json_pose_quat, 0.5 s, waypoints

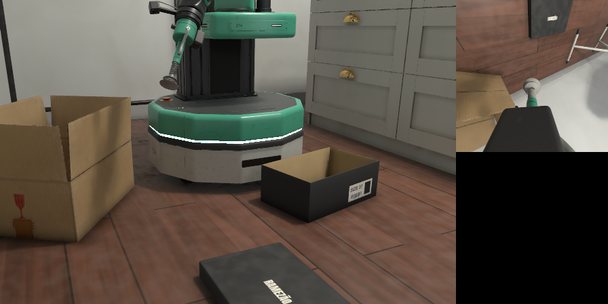R 431 -336 376, 48 -44 -76, 86 7 50, 40. Camera 1374 -609 508, -87 39 -29, 41 91 0
{"arm": {"position": [0.431, -0.336, 0.376], "rotation": [0.344, 0.683, 0.645, 0.024], "gripper": 0.040}}

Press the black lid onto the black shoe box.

{"arm": {"position": [0.628, -0.309, 0.338], "rotation": [0.437, 0.629, 0.631, 0.127]}}
